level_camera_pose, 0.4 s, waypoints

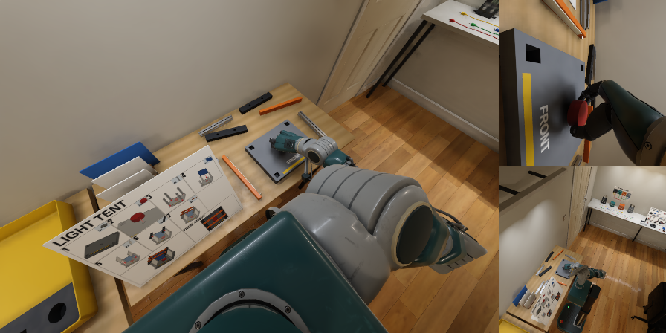R 141 599 407, 13 77 63, -98 -1 21, 51, tips 15 10 124, 24 77 125, 6 77 125, -10 43 56, -22 42 51. Base. Head -35 63. Camera 662, 0 90 45, 100 0 0
R535650352513577563402499521051t500500500i500500500m500500500r500500500l500500500 B500500500 E500500

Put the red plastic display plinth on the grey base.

R535653352513577563402499521036t501523497i499489498m500488497r500499500
